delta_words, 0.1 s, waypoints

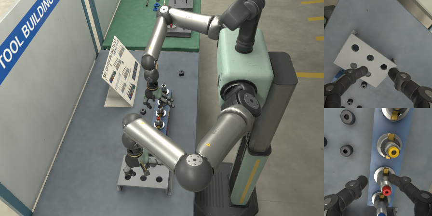R -96 1163 1026, 0 100 -1, 100 0 7, 32, tips 0 -26 145, 23 100 131, 0 24 147, -23 103 129. L -143 1031 555, -1 100 0, -90 -1 -44, 32, tips 0 26 145, 23 -103 129, 0 -24 146, -23 -102 129. Base. Camera 1346, -4 75 66, 100 5 0

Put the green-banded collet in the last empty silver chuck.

R left 35 down 2 away 98 ccw 24 open 1t500500500i500503497m500500500r500499500 L away 1 tipaway 0 open 1t500500500i500500500m500500500r500500500 B500500500
